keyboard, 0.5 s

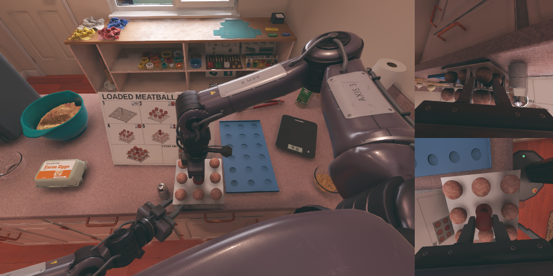R -31 572 285, 0 100 0, 1 0 -100, 32. L -109 638 197, 46 58 67, -82 0 57, 34. Base. Head -23 53. Camera 691, 0 80 60, 100 0 0

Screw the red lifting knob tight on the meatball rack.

R> r1 e46 z14 L> x1
